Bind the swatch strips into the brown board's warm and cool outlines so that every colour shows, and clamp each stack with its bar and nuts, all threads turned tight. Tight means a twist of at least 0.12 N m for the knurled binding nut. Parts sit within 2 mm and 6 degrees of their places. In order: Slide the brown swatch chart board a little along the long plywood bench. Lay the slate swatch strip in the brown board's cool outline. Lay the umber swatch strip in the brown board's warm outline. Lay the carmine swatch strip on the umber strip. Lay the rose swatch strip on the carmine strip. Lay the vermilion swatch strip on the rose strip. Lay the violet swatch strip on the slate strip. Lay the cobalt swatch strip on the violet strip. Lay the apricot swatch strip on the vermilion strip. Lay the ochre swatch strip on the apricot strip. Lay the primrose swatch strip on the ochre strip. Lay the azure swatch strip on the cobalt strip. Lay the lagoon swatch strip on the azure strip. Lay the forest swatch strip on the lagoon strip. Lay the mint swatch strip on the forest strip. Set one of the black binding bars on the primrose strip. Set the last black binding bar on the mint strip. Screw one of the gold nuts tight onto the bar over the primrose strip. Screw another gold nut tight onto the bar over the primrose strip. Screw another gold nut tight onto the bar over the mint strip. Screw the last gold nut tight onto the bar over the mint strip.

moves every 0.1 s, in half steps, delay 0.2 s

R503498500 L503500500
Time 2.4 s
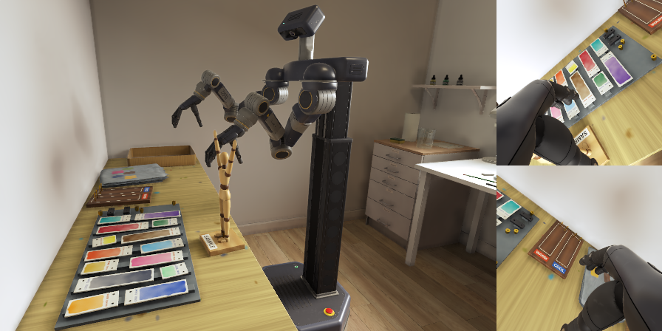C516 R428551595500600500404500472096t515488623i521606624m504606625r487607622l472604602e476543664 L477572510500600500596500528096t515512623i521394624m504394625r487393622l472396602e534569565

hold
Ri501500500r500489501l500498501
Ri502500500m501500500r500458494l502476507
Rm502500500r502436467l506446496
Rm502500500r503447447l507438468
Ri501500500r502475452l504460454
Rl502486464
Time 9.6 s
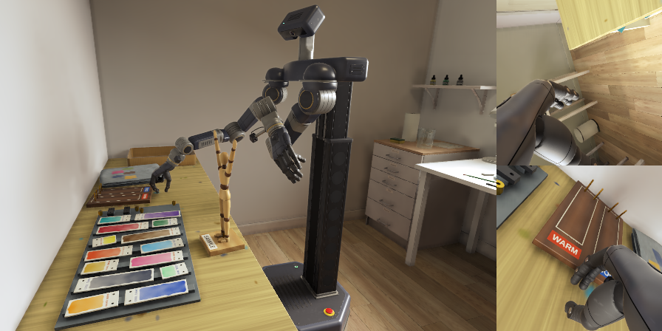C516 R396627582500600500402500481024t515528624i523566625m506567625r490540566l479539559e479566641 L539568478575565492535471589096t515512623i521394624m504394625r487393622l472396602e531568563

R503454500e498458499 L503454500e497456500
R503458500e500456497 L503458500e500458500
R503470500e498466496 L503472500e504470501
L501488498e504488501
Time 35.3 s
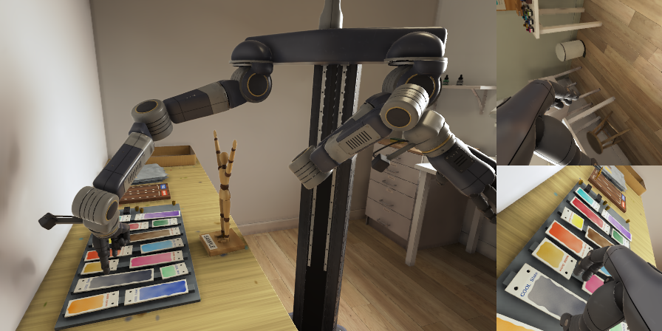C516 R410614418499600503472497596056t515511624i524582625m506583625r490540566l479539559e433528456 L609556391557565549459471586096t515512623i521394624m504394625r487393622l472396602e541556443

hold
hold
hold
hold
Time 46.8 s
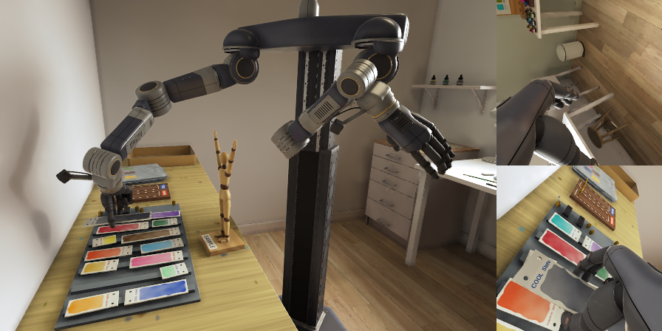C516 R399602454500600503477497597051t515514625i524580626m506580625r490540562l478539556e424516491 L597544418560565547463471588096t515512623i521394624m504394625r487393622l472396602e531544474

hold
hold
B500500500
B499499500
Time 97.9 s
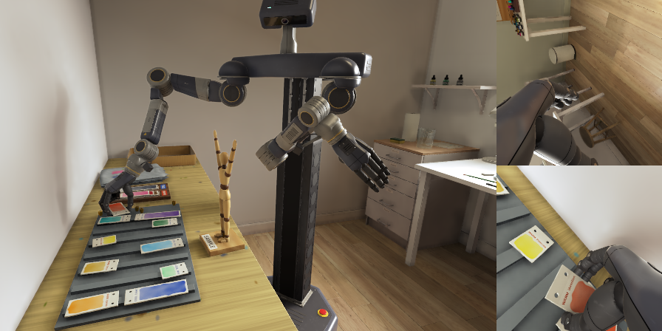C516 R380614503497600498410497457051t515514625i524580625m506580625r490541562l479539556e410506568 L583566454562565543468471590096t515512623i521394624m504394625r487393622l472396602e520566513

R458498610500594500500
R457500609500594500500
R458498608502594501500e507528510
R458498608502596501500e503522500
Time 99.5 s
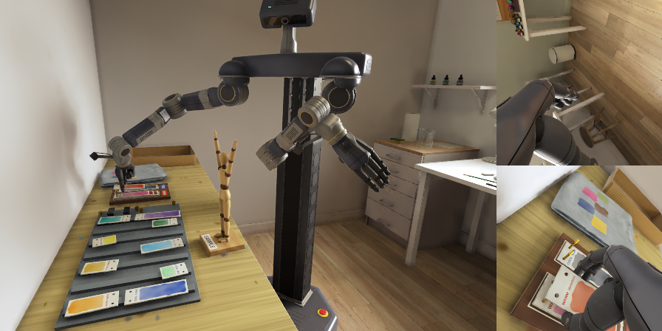C516 R358617565501600503467498594051t515514625i524580625m506580625r490541562l479539556e417529585 L583565454562565543468471590096t515512623i521394624m504394625r487393622l472396602e521566513

R500504500500500497500
R503500500
R504500501
R503500502
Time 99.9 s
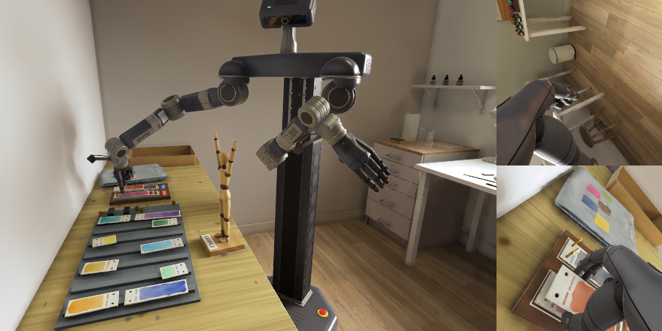C516 R357619564505600503466499594051t515514625i524580625m506580625r490541562l479539556e416530583 L582565454562565543468471590096t515512623i521394624m504394625r487393622l472396602e521566513

R500502503
hold
R501500498
hold
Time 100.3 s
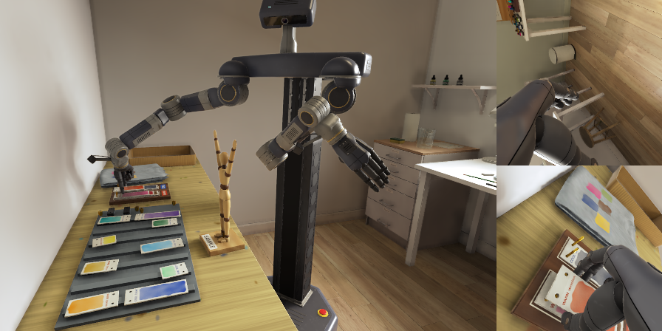C516 R357619565505600503466499594051t515513625i524580625m506580625r490541562l479539556e416531583 L583565454562565543468471590096t515512623i521394624m504394625r487393622l472396602e521566513

hold
hold
R503504500
R504510501
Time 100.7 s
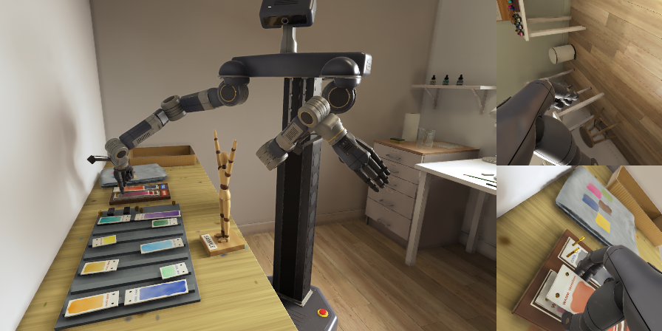C516 R357620565505600503466499594051t515513625i524580625m506580625r490541562l479539556e416531583 L583565454562565543468471590096t515512623i521394624m504394625r487393622l472396602e521566513

R503512500
R503510500
R502506501
R502506504
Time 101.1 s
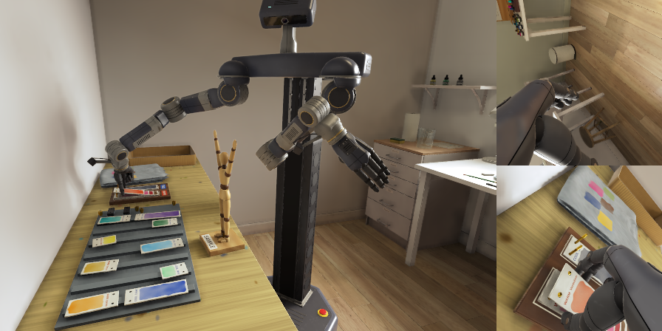C516 R357622564505600503466499594051t515514625i524579625m506580625r490541562l479539556e416533582 L582565454562565543468471590096t515512623i521394624m504394625r487393622l472396602e521566513

R503506502
R506508499
R504508501
R502508501m500499500l500501499
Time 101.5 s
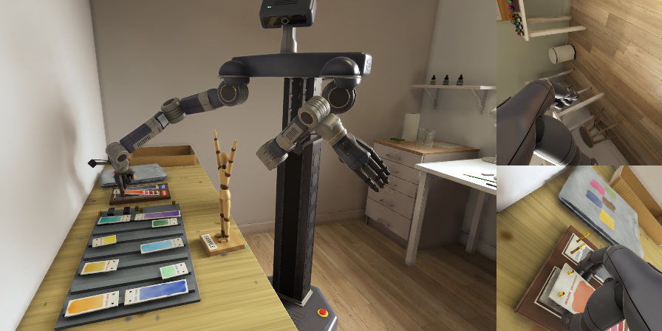C516 R358624564505600503466499594050t515514625i524579625m506580625r490541562l479539556e417534581 L583565454562565543468471590096t515512623i521394624m504394625r487393622l472396602e521566513

Rt500501500l500500499
R503502500t500499500i500501500m500501500l500499500
Rt500497500i500502500m500502500l500499501
Rt500496500i500504500m500504500
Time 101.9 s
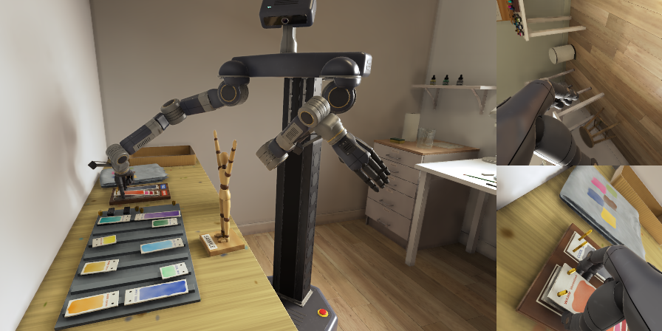C516 R358625564505600503466499594051t515514625i524579625m506580625r490541562l479539556e417535581 L583565454562565543468471590096t515512623i521394624m504394625r487393622l472396602e521566513

Rm500504500
Ri500503500m500502500
R502494501t500501500i500500501m500499500r500500502l501500501
R502482501t500501500l501500502
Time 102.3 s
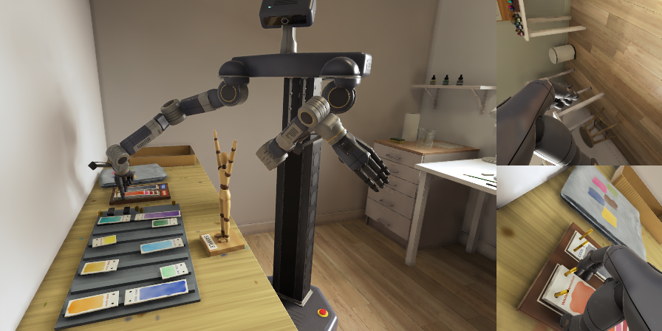C516 R358626564505600503466499594058t514510625i524583625m506584625r490541562l478539557e417535580 L582565454562565543468471590096t515512623i521394624m504394625r487393622l472396602e521566513

R502468501i500499500r500500502e497476510
R503454500r500500502e495470511
R508450496l500500501e496470512
R525460479r500500502
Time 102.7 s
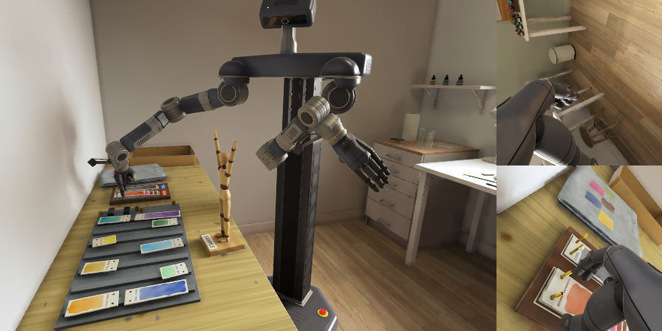C516 R357620564505600503466499594056t515511624i524582625m506582625r490541564l479539558e416531583 L582565454562565543468471590096t515512623i521394624m504394625r487393622l472396602e521566513

R542476461499502502500
R557490444500504503500
R568496435500504503500e492504480
R574498430500504503500e491506474
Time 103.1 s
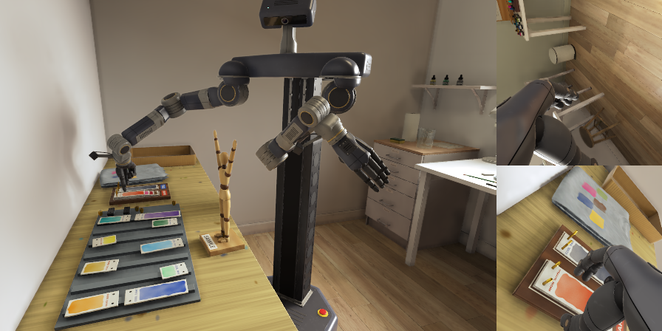C516 R367614554504600503468499595056t515511624i524582625m506582625r490541566l479539559e416528584 L583565454562565543468471590096t515512623i521394624m504394625r487393622l472396602e521566513

R574498430500504503500e492512470
R574500427499504502500e493518465
R573500429499504502500e493520461
R574498430500504503500e492518453
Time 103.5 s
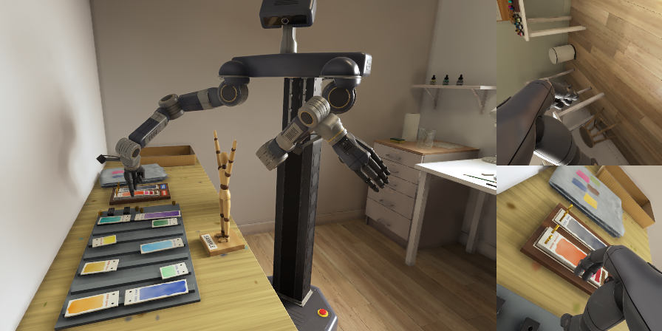C516 R381614540502600503471498596056t515511624i524582625m506582625r490541566l479539559e414531578 L583565454562565543468471590096t515512623i521394624m504394625r487393622l472396602e521566513

R574498430500504503500
R573500429499504502500
R570504432499504502500
R557520444e504528446
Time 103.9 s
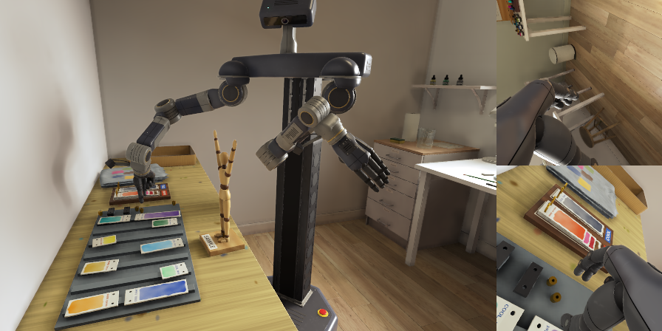C516 R396614524500600503474497596056t515511624i524582625m506582625r490541566l479539559e413536567 L583565454562565543468471590096t515512623i521394624m504394625r487393622l472396602e521566513

R539534462500502500500e505524455
R520536482
R508532496
R504518501
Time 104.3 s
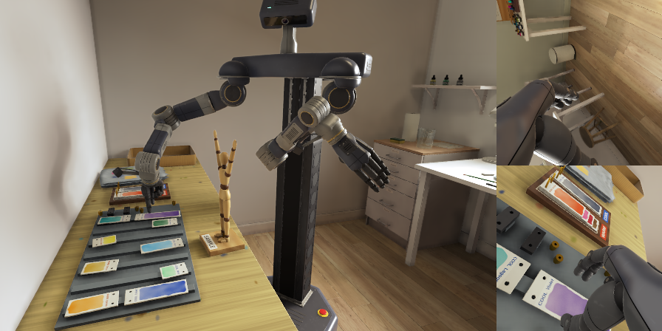C516 R405620515499600503475497597056t515511624i524582625m506582625r490541566l479539559e414541557 L583566454562565543468471590096t515512623i521394624m504394625r487393622l472396602e520566513

hold
R502498501
hold
R502500501
R502508501
R502516501
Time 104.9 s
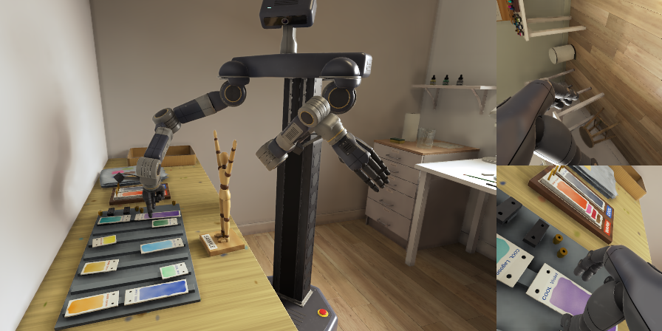C516 R405623515499600503475497597056t515511624i524582625m506582625r490541566l479539559e415543557 L583565454562565543468471590096t515512623i521394624m504394625r487393622l472396602e520566513

R502520501
R502518501
R503512500
R503506500
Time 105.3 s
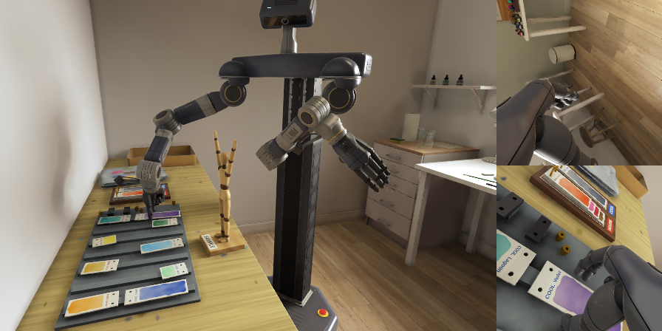C516 R405627515499600503475497597056t515511624i524582625m506582625r490541566l479539559e416545556 L583565454562565543468471590096t515512623i521394624m504394625r487393622l472396602e520566513

hold
R503500502
Rt500504500i500496500m500496500
Rt500505500i500495500m500495500
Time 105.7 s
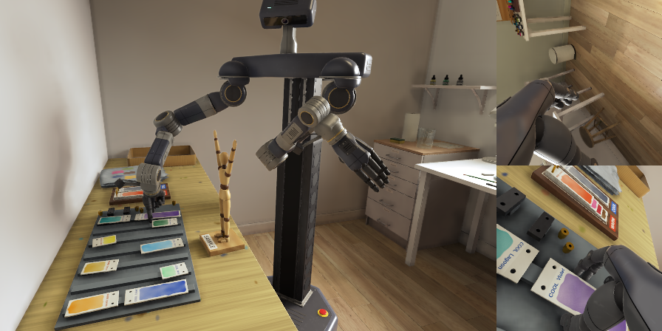C516 R405628515499600503475497597056t515511624i524582625m506582625r490541566l479539559e416546556 L583565454562565543468471590096t515512623i521394624m504394625r487393622l472396602e520566513

Ri500495500
Rt500501500i500499500m500500501
Rt501504500m500499500r500500498l500501499
Rr500500497l500501498
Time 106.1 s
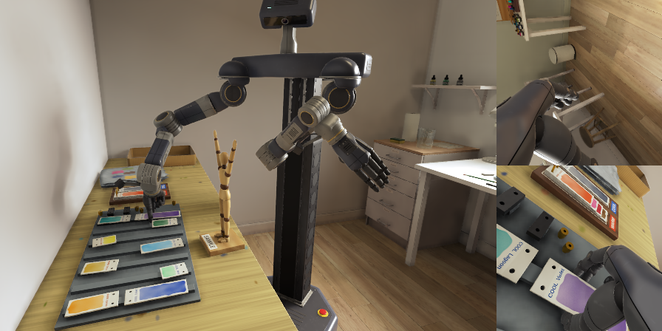C516 R405628515499600503475497597052t515513625i524579625m506580626r490541566l479539559e416546556 L583565454562565543468471590096t515512623i521394624m504394625r487393622l472396602e521566513

R503496500i500498500
R502482501r500500497l500500498
R500466503e491480506
R492456514e488472516
R480454532
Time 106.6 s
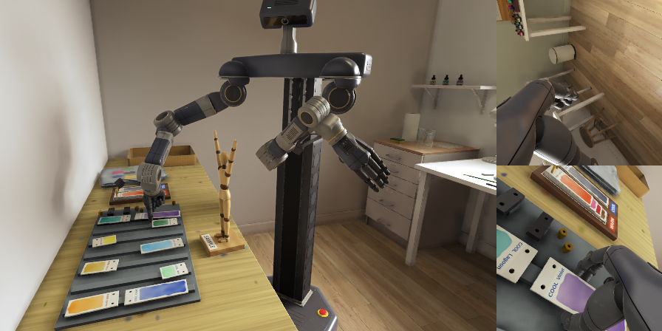C516 R405626516499600503475497597051t515513625i524580625m506580625r490541563l478539557e415544557 L582565454562565543468471590096t515512623i521394624m504394625r487393622l472396602e520566513

R465460553500498500500
R452470571
R444478583500498500500e500462569
R441482586500496500500e504460567
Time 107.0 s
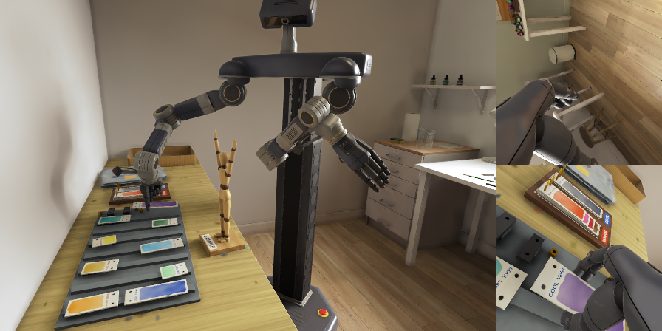C516 R399617524499600503474497597051t515513625i524579625m506580625r490541562l478539556e414537569 L583565454562565543468471590096t515512623i521394624m504394625r487393622l472396602e521566513

R440488588502496501500e509468563
R440492588502496501500t499504500l501501499e513474558
R440496588e517476556
R437496588500498500500e519480550
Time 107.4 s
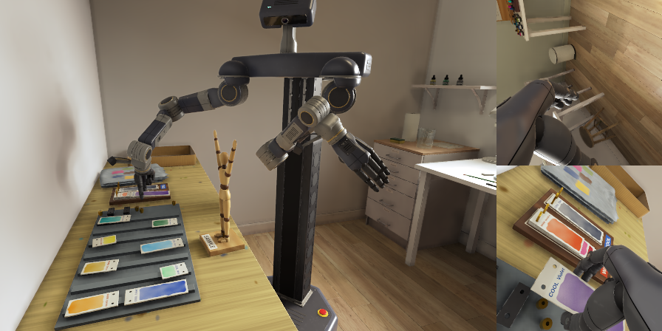C516 R386615543499600503472497596051t515513625i524579625m506580625r490541562l478539556e416530583 L583565454562565543468471590096t515512623i521394624m504394625r487393622l472396602e521566513

R439498589500496500500e517482542
R440498588e516484536
R440498588500498503500e515488530
R441498586500496503500e513494524
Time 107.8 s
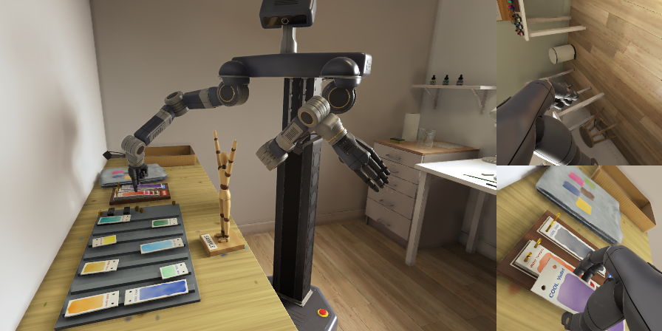C516 R372614563500600503470497595051t514513625i524579625m506580625r490541562l479540555e420526592 L582565454562565543468471590096t515512623i521394624m504394625r487393622l472396602e521566513

R444498583e510498517
R451502573500498500500e507502510
R466510552e505510503
R481514531e501512496
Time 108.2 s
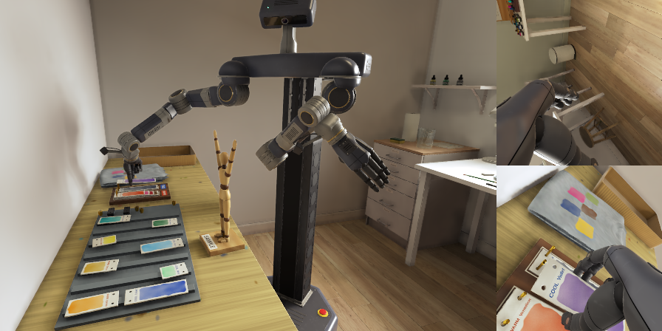C516 R359615582499600503468497595051t514513625i524579625m506580625r490541562l479540555e422525597 L583565454562565543468471590096t515512623i521394624m504394625r487393622l472396602e520566513

R492508514t501504499
hold
hold
hold
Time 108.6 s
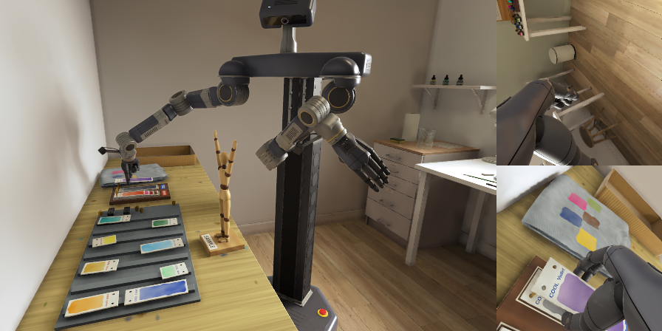C516 R355617588499600503467497594051t514514625i524579625m506580625r490541562l479540555e422527596 L582565454562565543468471590096t515512623i521394624m504394625r487393622l472396602e521565513

R503502500505500496500
R501506498509500491500
R501506498
R501504498
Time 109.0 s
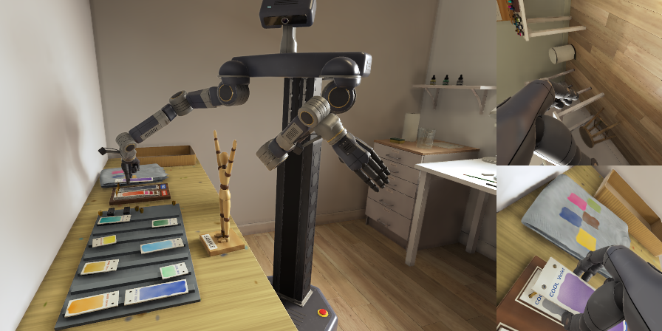C516 R355618588501600505467496594051t515514624i524580625m506580625r490541562l479540555e421528594 L583565454562565543468471590096t515512623i521394624m504394625r487393622l472396602e521566513

R503502500
R503502500
R502500501
R500500503
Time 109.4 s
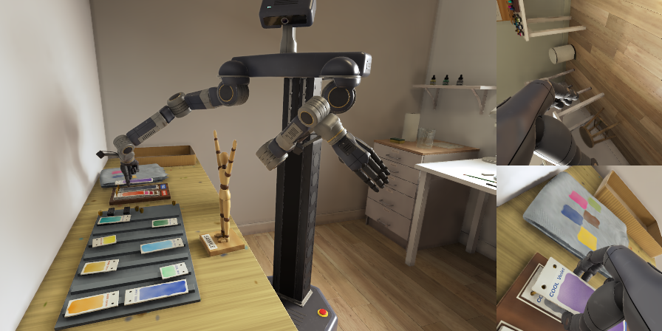C516 R355619588503600506467495594051t515514624i524580625m506580625r490541562l479540555e421528593 L582565454562565543468471590096t515512623i521394624m504394625r487393622l472396602e521566513

R502502501
R503502500
hold
hold
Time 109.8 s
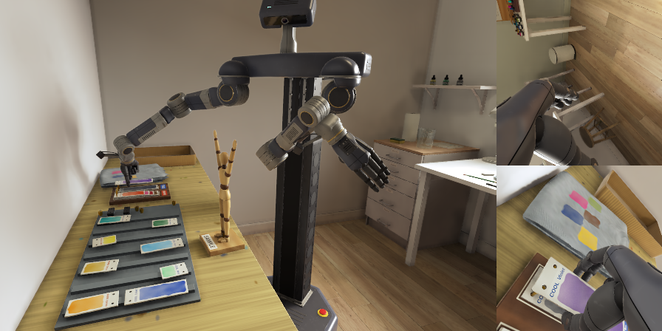C516 R355620588503600506467495594051t515514624i524580625m506580625r490541562l479540555e421529592 L582565454562565543468471590096t515512623i521394624m504394625r487393622l472396602e521566513

R503504500
R503510500
R503510500
R502508501
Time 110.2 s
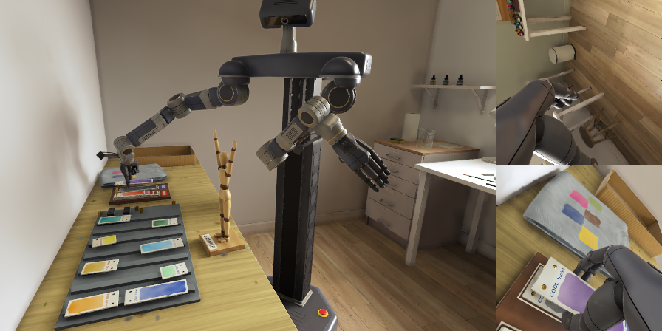C516 R355621588503600506467495594051t515514624i524580625m506580625r490541562l479540555e421530592 L583565454562565543468471590096t515512623i521394624m504394625r487393622l472396602e521566513

R502506501
R503506502
R504506501
R504504501
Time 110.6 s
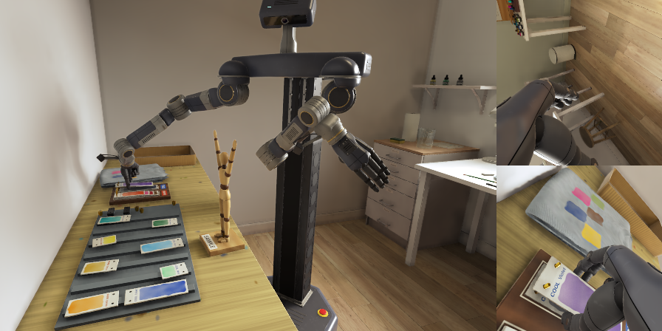C516 R355623588503600506467495594051t515514624i524580625m506580625r490541562l479540555e421531591 L583565454562565543468471590096t515512623i521394624m504394625r487393622l472396602e521566513

R503504500
R502504501t501502500
R502502501t500501500i500499500m500499500
R503500500t500499500i500501500m500501500
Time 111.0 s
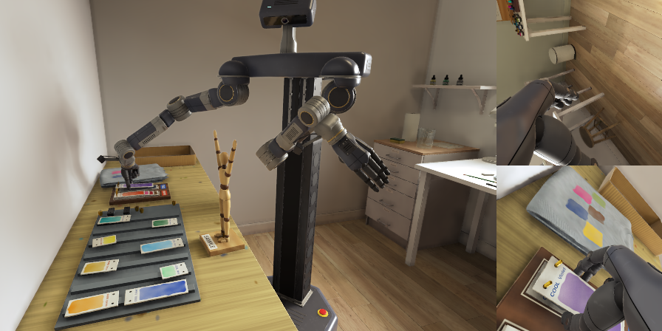C516 R355625588503600506467495594051t515514624i524580625m506580625r490541562l479540555e421532591 L582565454562565543468471590096t515512623i521394624m504394625r487393622l472396602e521566513

R503500500t500498500i500503500m500503500
Rt500497500i500504500m500504500
Rt500497500
Ri500502500m500502500r500500502l500500502
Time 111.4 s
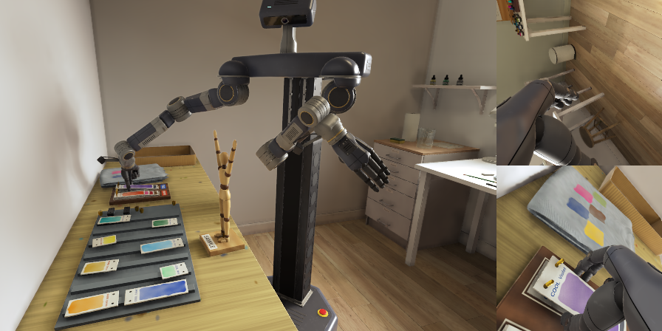C516 R355625588503600506467495594055t515512624i524582625m506582625r490541562l479540555e421533591 L583565454562565543468471590096t515512623i521394624m504394625r487393622l472396602e521566513

hold
R503488500e496488495 L503490500e496488502
R503472500r500500502l500500502e496472495 L503474500e496472502
R502458501500500500500e498460496 L503462500e499460502
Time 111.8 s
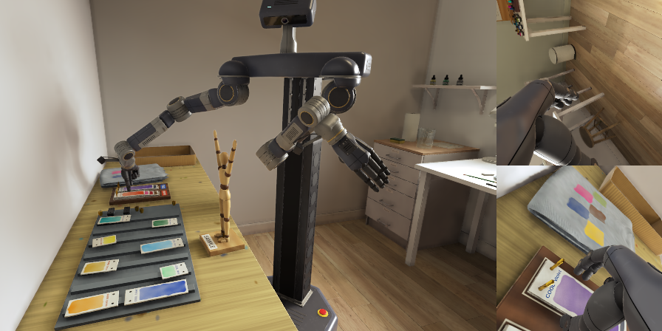C516 R355624588503600507467495594059t515510624i524584625m506584625r490541564l479540557e421532590 L582564454563565543468471590096t515512623i521394624m504394625r487393622l472396602e520565513

R502448501r500500502e498454499 L504452501e497454498
R502442501l500499501e499452502 L503444502e493450493
R503448500e499454502 L502448501e495454497
R504456501e500460497 L503458500e500458503
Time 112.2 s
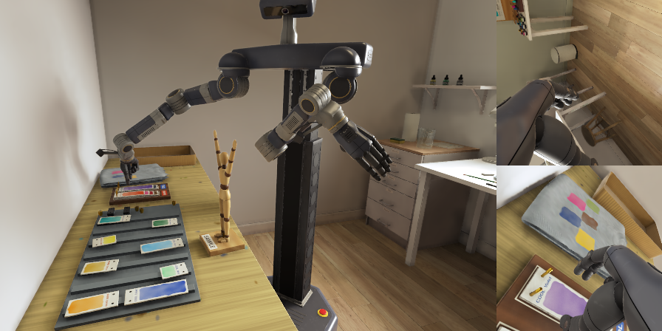C516 R355614588503600507467495594059t515509624i524584625m506584625r490541566l479540559e420521591 L583554454562565543468471590096t515512623i521394624m504394625r487393622l472396602e519555512

R503462500e499462494 L503464500e505460506
R502472501e499470492 L504474501e511468513
R504486501 L504488501
hold
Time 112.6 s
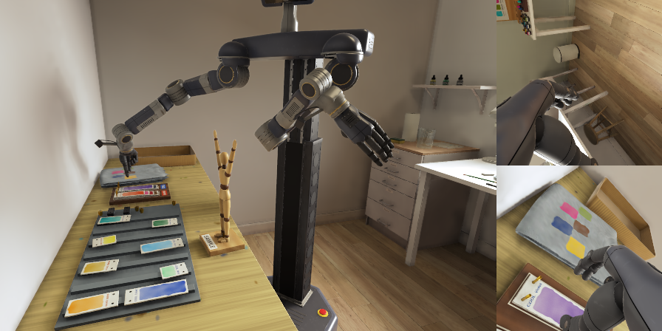C516 R355606588503600506467495594059t515509624i524584625m506584625r490541566l478539559e420513590 L583546454562565543468471590096t515512623i521394624m504394625r487393622l472396602e520546513

L502500501
R500496500
hold
R503496500t500502500i500499500m500499500
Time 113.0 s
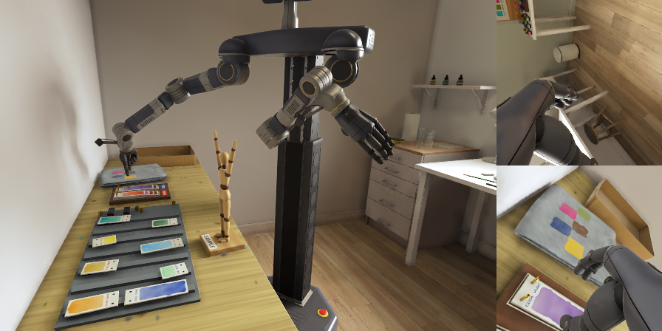C516 R355606588503600507467495594059t515509624i524584625m506584625r490541566l478539559e420513590 L582546454563565543468471590096t515512623i521394624m504394625r487393622l472396602e520546513

R511498488t500505500i500498500m500498500r500500499l500500499
R520498472t500501500i500499500m500499500r499500500l501500500
R532500452m500499500
R543502432499502502500r500500501l500500501
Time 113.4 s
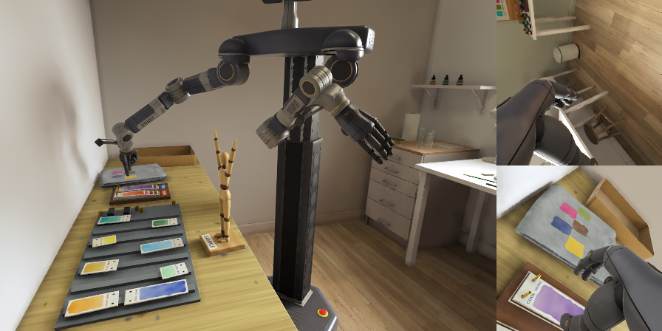C516 R357606583503600507467495594056t515512624i524583625m506583625r490540565l479539559e420513590 L582546454562565543468471590096t515512623i521394624m504394625r487393622l472396602e520546513

R550502420e489502477
R554502413500504500500e486504468
R557502413500504500500e489510467
R558504411499502502500e489514463
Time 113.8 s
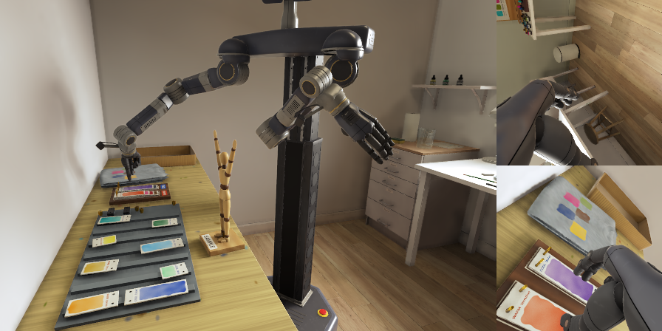C516 R366606568503600506469495595057t515511624i524583625m506583625r490540566l478539560e418513586 L582546454562565543468471590096t515512623i521394624m504394625r487393622l472396602e520545513

R555504412499502502500e490516459
R555504412497504500500e489520450
R555504412e491520447
R555502412500502500500e493522441
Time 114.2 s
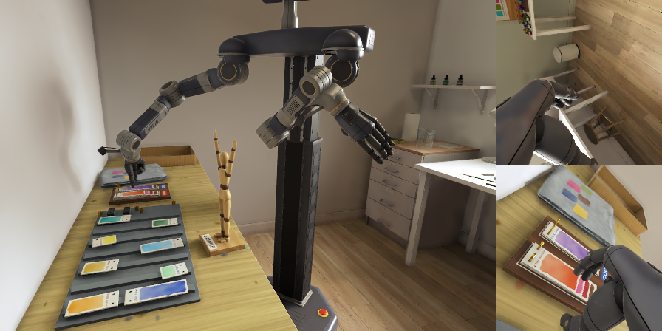C516 R379608545502600505471496596057t515511624i524583625m506583625r490540566l478539560e416517577 L582546454562565543468471590096t515512623i521394624m504394625r487393622l472396602e520546513

R555502412499502502500e495522438
R556504410497502500500e497522434
R555504412499504502500e501522430
R557504413e506522426
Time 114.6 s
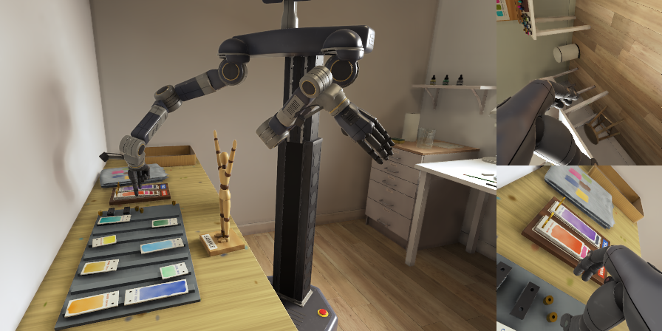C516 R391609525501600504473496596057t515511624i524583625m506583625r490540566l478539560e414521564 L582546454562565543468471590096t515512623i521394624m504394625r487393622l472396602e520546513

R555502412497502500500e510520424
R555502412497502500500e514518422
R555502412499502502500e519516418
R555504412499502502500e526514415
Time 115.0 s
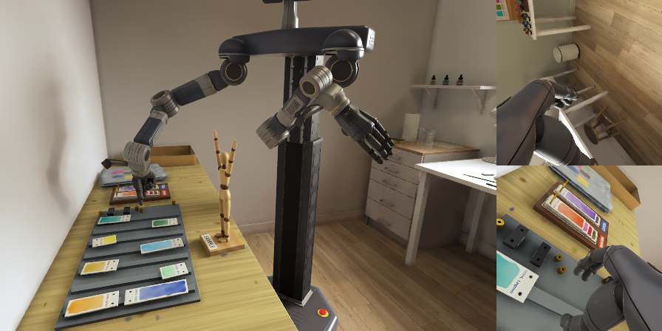C516 R401609508500600504475496597057t515511624i524583625m506583625r490540566l478539560e416526547 L582546454562565543468471590096t515512623i521394624m504394625r487393622l472396602e520546513

R555504412499504502500e531510414
R555502412e538508412
R553502418497502500500e541504419
R547502428
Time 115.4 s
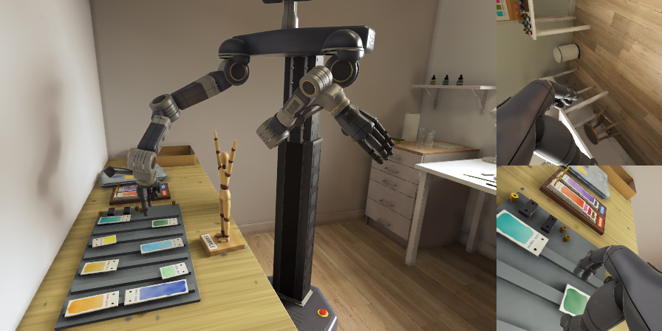C516 R413611485500600504477496597057t515511624i524583625m506583625r490540566l478539560e423528528 L582546454562565543468471590096t515512623i521394624m504394625r487393622l472396602e520546513

R535502447
R524502466
R510500485
R502498497
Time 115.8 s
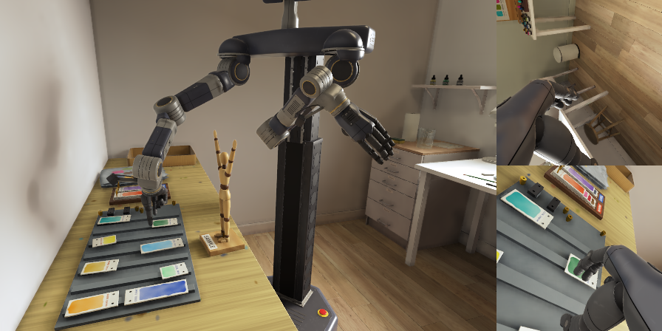C516 R420612474499600503478497597057t515511624i524583625m506583625r490540566l478539560e430529515 L583546454562565543468471590096t515512623i521394624m504394625r487393622l472396602e521546514

hold
hold
hold
hold
